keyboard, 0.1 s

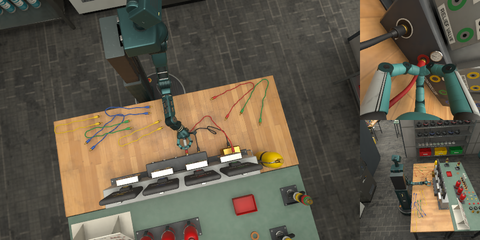R 46 1430 -6, 20 33 -92, -81 -48 -35, 0, tips 0 -8 134, 3 2 135, -8 5 136. Base. Camera 1482, 0 99 14, 100 0 0

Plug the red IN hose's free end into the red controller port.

> d1 s4 z28 middle 0 0 1
